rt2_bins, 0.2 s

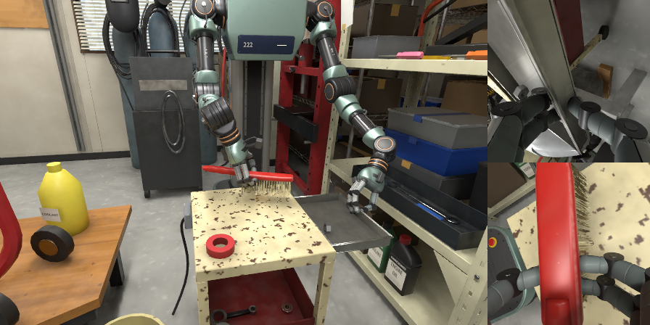R 514 -139 62, -2 45 -89, 89 -39 -22, 27, tips 0 -31 130, 12 16 129, -12 11 129. L 612 167 -22, 46 -61 -65, 23 78 -58, 0, tips 0 7 144, 12 -9 146, -12 -10 146. Camera 1232 -324 412, -91 20 -37, 21 98 1

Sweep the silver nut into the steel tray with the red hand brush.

0 112 117 127 129 126 158 230 128 128 128 128 128 128 128 128 128 128 128 128 128 128 128 255 128 128 128 128 128 128 128 128 128
